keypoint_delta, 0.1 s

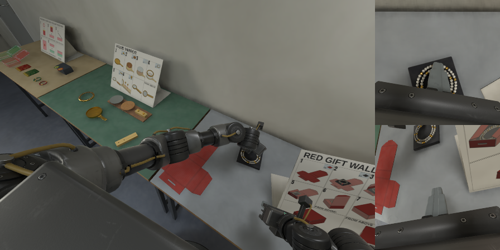R 279 631 178, -3 77 64, 93 25 -26, 0. L 330 677 458, 46 81 36, 62 0 -79, 0. Base. Camera 726, 0 75 67, 100 0 0

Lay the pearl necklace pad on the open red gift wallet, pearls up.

R500500500 L485515477501501501501501501 B500500500
